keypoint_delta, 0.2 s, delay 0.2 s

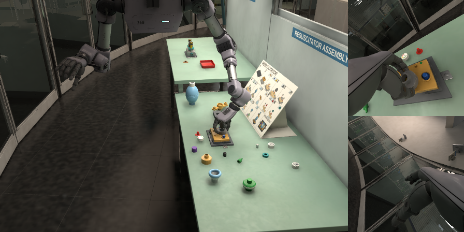R -429 444 1192, -27 65 -70, 16 -69 -70, 96, tips 15 -12 123, 26 105 124, 5 106 125, -16 106 122, -40 102 103. L 249 862 1517, 0 100 0, 94 0 33, 46, tips 14 -15 124, 23 -77 125, 5 -76 126, -12 -43 56, -28 -40 51. Base. Camera 916, -1 45 89, 100 2 0

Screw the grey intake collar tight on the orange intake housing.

R500500500 L501498500487500487510500513t502477495i499512498m500512497r500500500l500501500
